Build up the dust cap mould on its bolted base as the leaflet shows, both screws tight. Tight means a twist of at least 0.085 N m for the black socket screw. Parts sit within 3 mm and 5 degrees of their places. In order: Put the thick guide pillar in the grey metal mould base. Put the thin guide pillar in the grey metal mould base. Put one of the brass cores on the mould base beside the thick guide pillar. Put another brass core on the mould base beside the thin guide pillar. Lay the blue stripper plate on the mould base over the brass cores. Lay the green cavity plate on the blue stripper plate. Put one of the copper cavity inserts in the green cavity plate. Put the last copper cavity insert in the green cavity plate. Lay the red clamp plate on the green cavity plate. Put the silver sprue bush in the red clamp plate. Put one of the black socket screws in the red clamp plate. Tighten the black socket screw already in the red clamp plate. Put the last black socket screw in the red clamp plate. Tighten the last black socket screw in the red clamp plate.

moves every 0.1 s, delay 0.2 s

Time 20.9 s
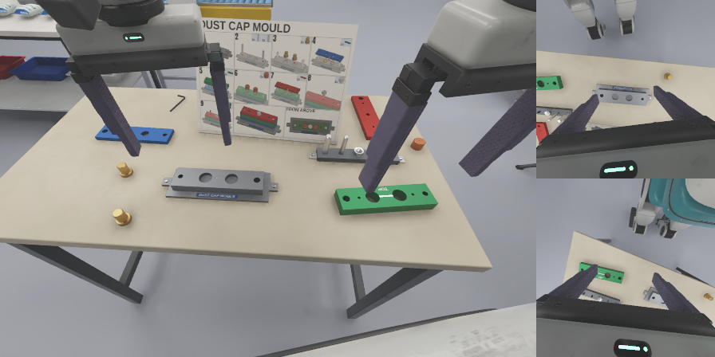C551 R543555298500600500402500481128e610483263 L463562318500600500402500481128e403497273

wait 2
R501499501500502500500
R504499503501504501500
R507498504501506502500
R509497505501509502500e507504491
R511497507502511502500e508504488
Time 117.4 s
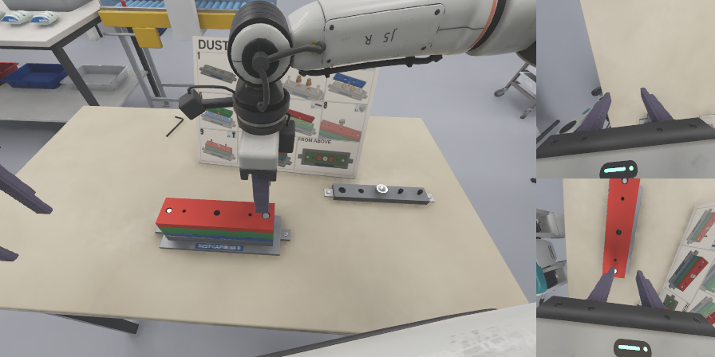C551 R500591316499600500505500600050e575516312 L399586292501600500505500600070e363525226

R554506514e546505481
R554506514e545508478
R554508514e542510476
R554510515e539511474
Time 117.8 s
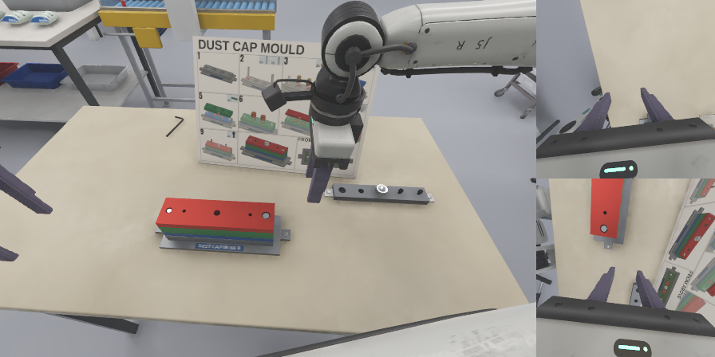C551 R524593323499600500504500600050e597519303 L399586292501600500505500600070e363525226

R554511514e533511474
R553510514e530510473
R550509513e526509474
R544508513
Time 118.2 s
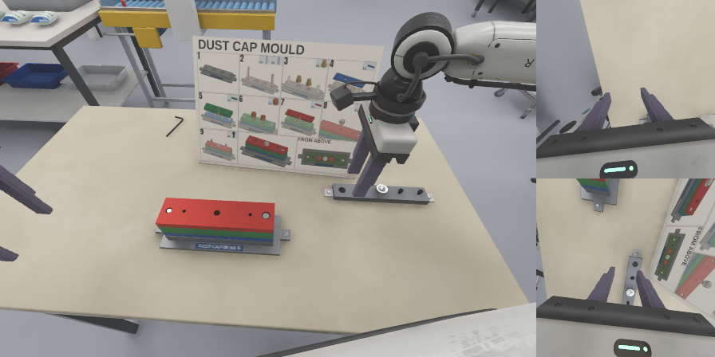C551 R549597329499600500504500600050e613524291 L399586292501600500505500600070e363525226

R531511509
R517513504
R507509502
hold
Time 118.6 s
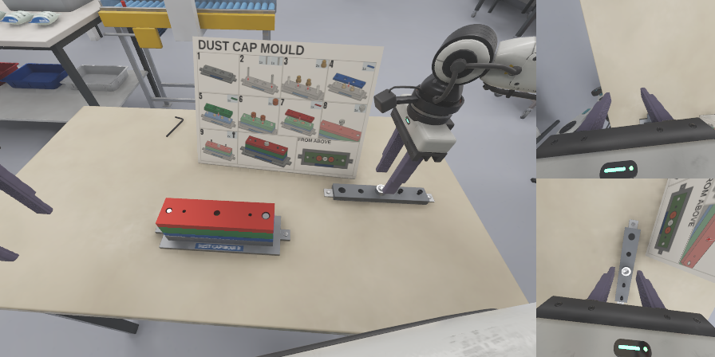C551 R563602333500600500504500600050e620528284 L399586292500600500505500600070e363525226

hold
hold
hold
R500508500
R500516500
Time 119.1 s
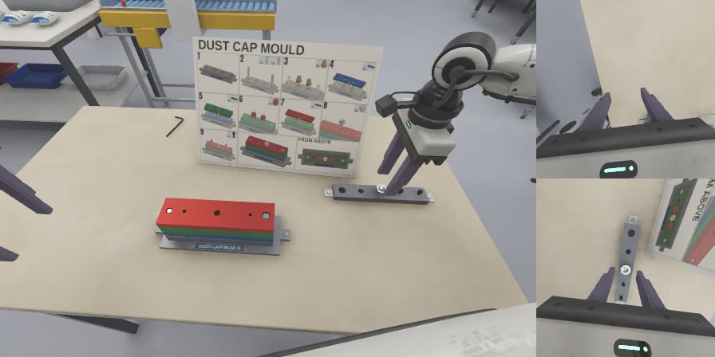C551 R563603333500600500505500600050e620528284 L399586292500600500505500600070e363525226

R500518500
R500515500
R500509499
hold
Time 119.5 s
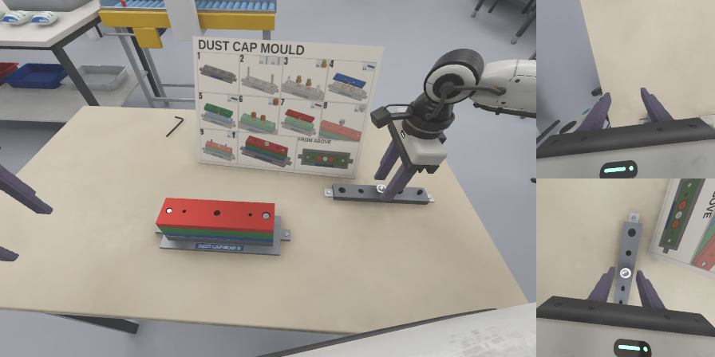C551 R563610333500600500505500600050e619530285 L399586292500600500505500600070e363525226

hold
R500500500500500500460
R500500500500500500460
R500500500500500500460
hold
R500500500500500500460
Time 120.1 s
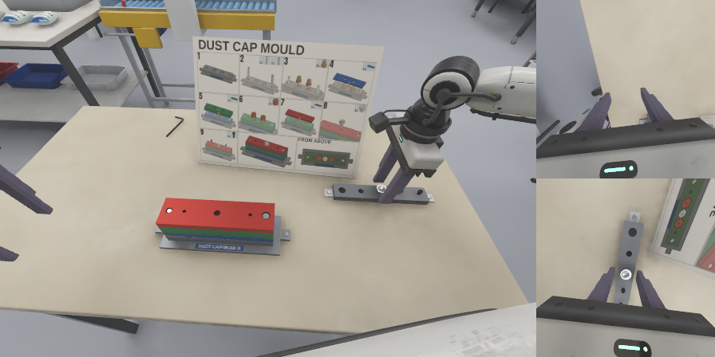C551 R563611333500600500505500600050e619530285 L399586292500600500505500600070e363525226

R500500500500500500475
hold
hold
R500492500
R499482500
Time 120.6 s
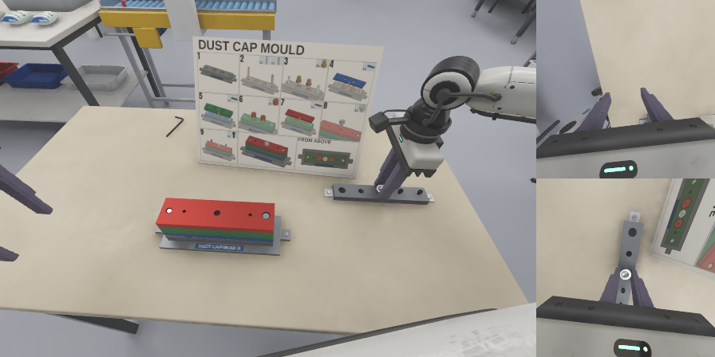C551 R563611333500600500505500600024e619530285 L399586292500600500505500600070e363525226

R496475499
R490474498
R475478494499500500500e489487512
R459483489
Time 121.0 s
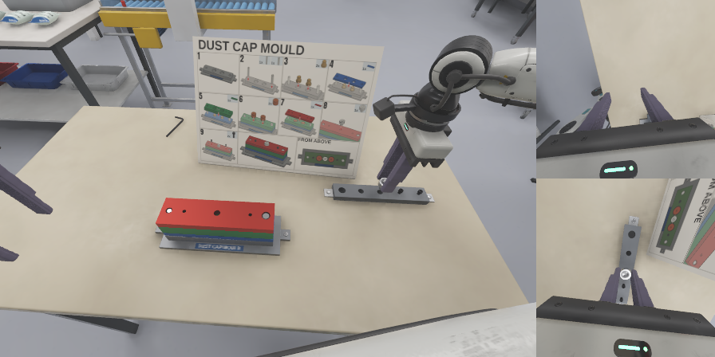C551 R561601333500600501505499600024e619528285 L399586292500600500505500600070e363525226

R449485487
R445486485
R443486484
R442486485e460485527
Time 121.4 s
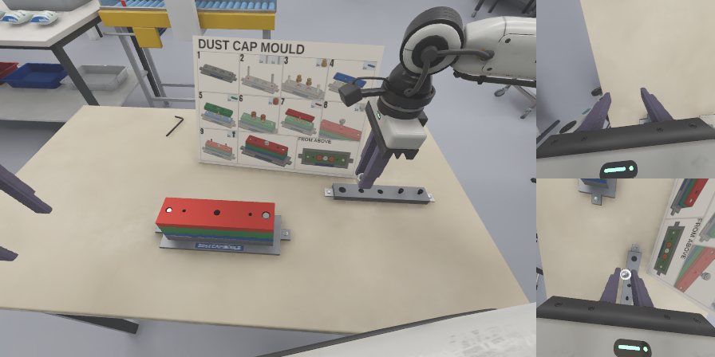C551 R540594327501600500505500600024e608521296 L399586292500600500505500600070e363525226

R442487485e456484525
R442488485e453487522
R441491485e450489519
R441494485
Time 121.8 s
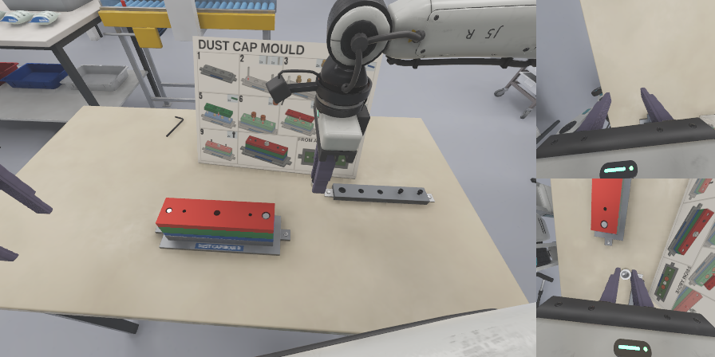C551 R514588320501600500505500600024e587515307 L399586292500600500505500600070e363525227

R441496484
R442499484
R445500486
R451501488
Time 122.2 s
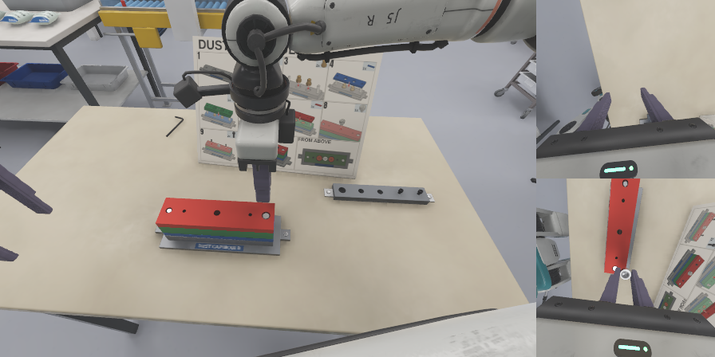C551 R488586312501600499505501600024e562513313 L399586292500600500505500600070e363525227

R467506492
R482510496
R493507499
hold
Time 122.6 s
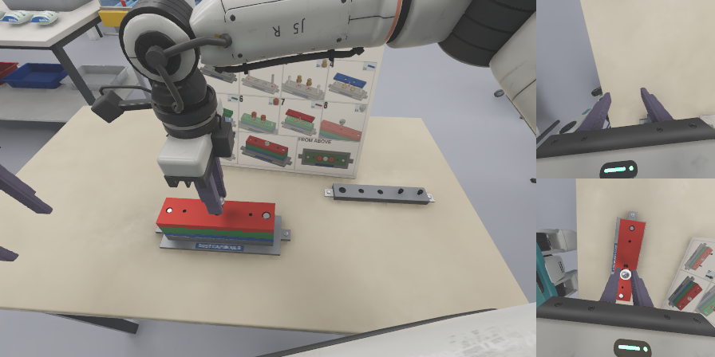C551 R472589308501600499505500600024e546514313 L399586292500600500505500600070e363525227

hold
hold
R501502501
R500503501
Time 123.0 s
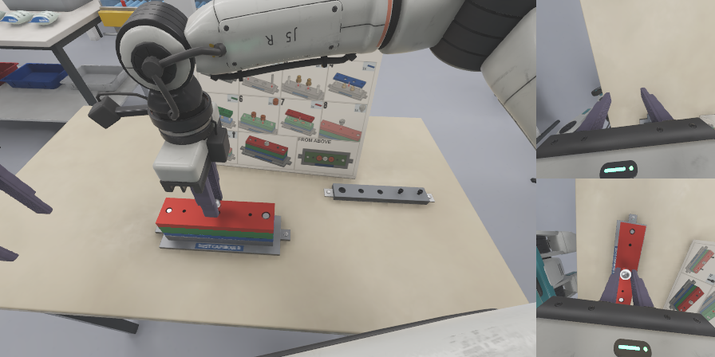C551 R472589308500600500505500600024e546514313 L399586292500600500505500600070e363525226

R500503501
R500504500
R500505500
R500504500
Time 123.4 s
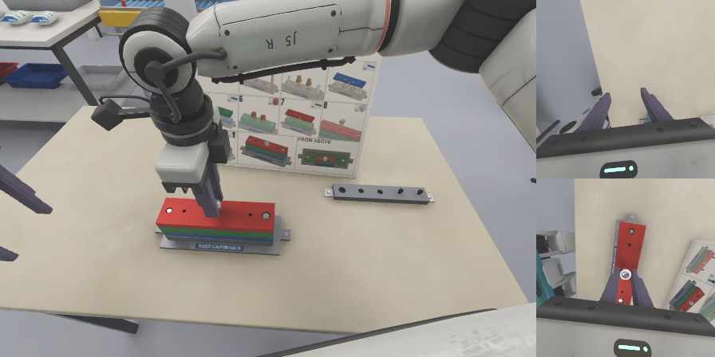C551 R472591308500600500505500600024e546515313 L399586292500600500505500600070e363525226

R500504500
R500505500
R500506500
R500504500
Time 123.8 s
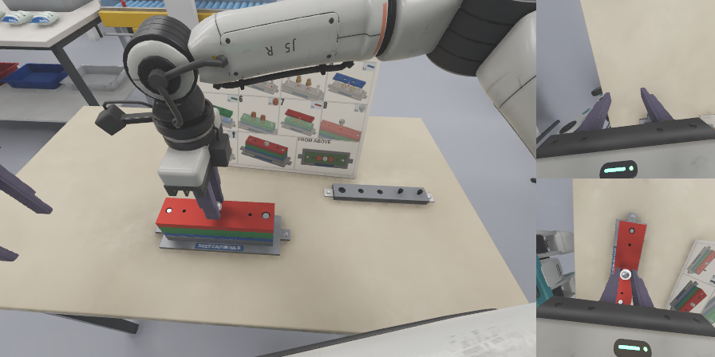C551 R472593308500600500505500600024e546516313 L399586292500600500505500600070e363525226

R500504500
R500504500
hold
hold
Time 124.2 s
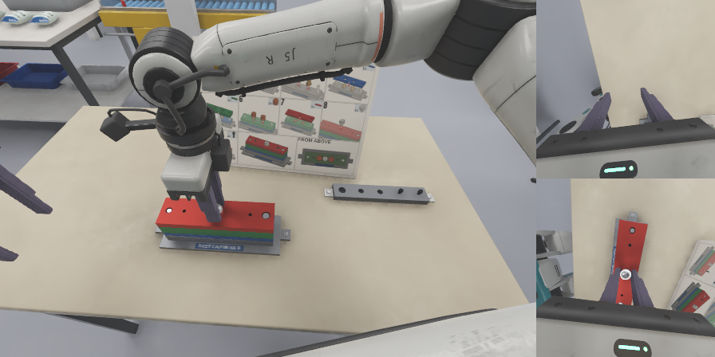C551 R472595308500600500505500600024e546517313 L399586292500600500505500600070e363525226

R500501500500500500514
hold
hold
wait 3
R500498500
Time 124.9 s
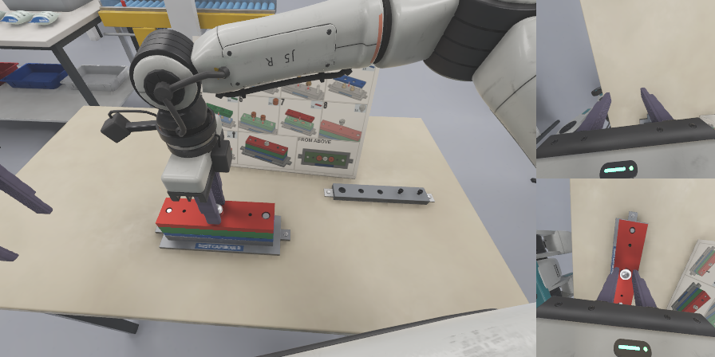C551 R472595308500600500505500600038e546517313 L399586292500600500505500600070e363525226

R502490500
R506482502
R518482505500500500497e520488499
R533488507e533491500
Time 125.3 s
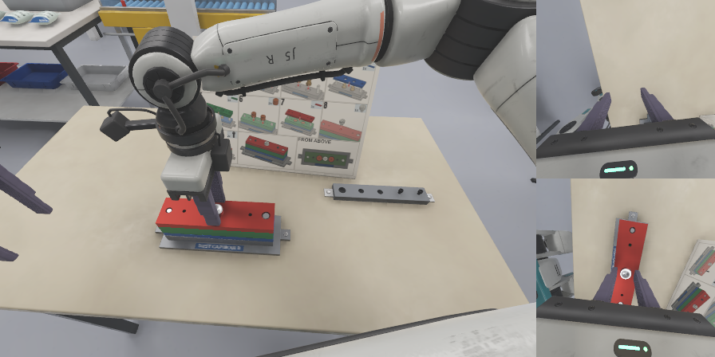C551 R473592308500600500505500600038e548515313 L399586292500600500505500600070e363525226

R547497510e546496499
R556503513
R559505514
R560507514
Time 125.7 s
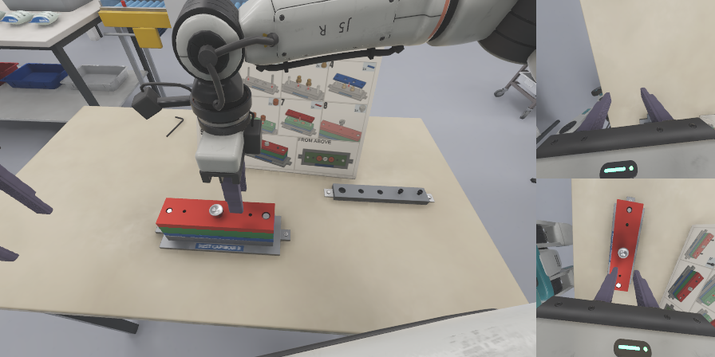C551 R489588312499600500505500600035e568513312 L399586292501600500505500600070e363525226

R560508513
R559509513
R559509513
R559509513e546509472
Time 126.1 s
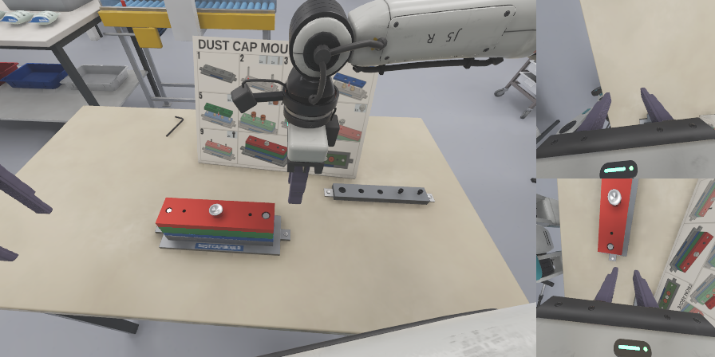C551 R516591319499600500505500600035e593518305 L399586292501600500505500600070e363525226

R559509514e541508470
R559509514e538511468
R559509513e534512467
R558509513e529512468
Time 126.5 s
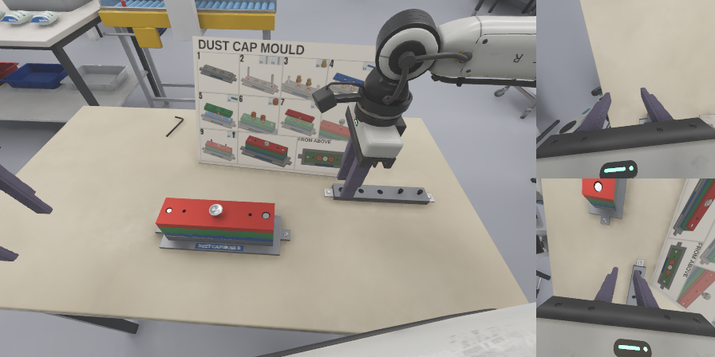C551 R542596325499600500504500600035e613523292 L399586292501600500505500600070e363525226

R555508513e522510472
R549509511e517508476
R533511508
R518512504
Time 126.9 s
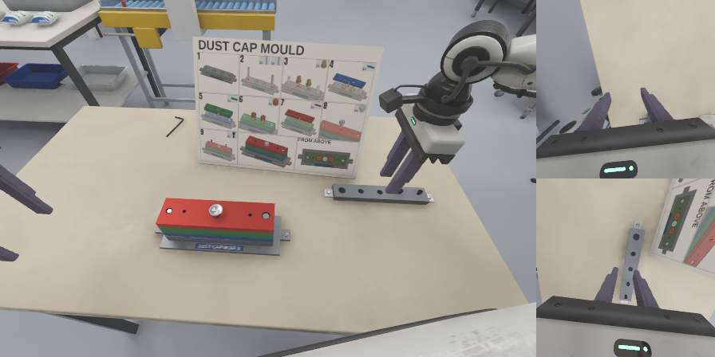C551 R567600331499600500505500600035e623528279 L399586292500600500505500600070e363525226

R507508502
hold
hold
hold
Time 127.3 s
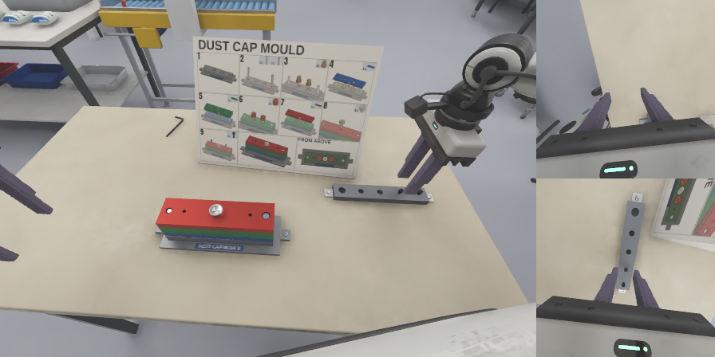C551 R575604333500600500504500600035e624529277 L399586292500600500505500600070e363525226

hold
R500507500
R500514500
R500515500
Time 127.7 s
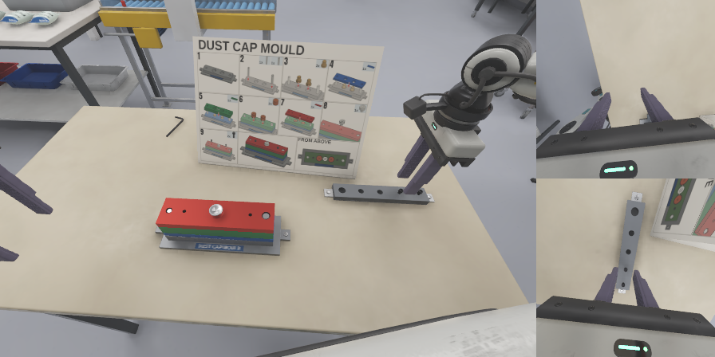C551 R575605333500600500505500600035e624529278 L399586292500600500505500600070e363525226

R500513500
R500508500
hold
hold
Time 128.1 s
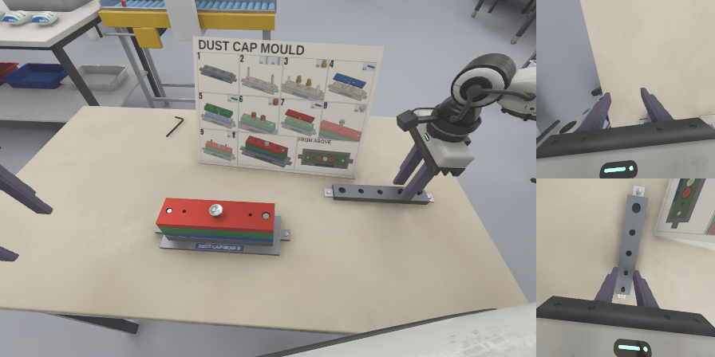C551 R575610333500600500505500600035e624531278 L399586292500600500505500600070e363525226

R500500499500500500464
hold
R500500500
hold
hold
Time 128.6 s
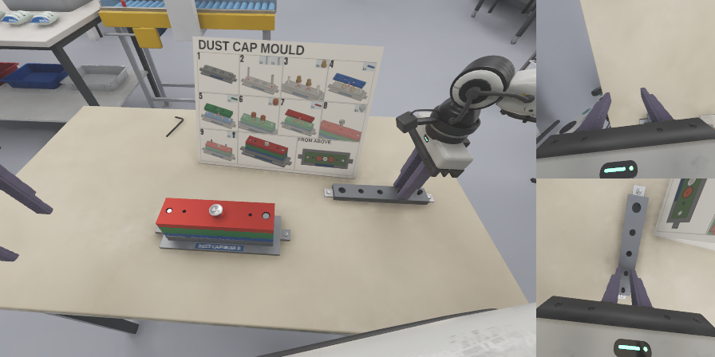C551 R574610333500600500505500600009e624531278 L399586292500600500505500600070e363525226

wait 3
R500492500
R499483500
R497477500500499500500
R492476498500496500500
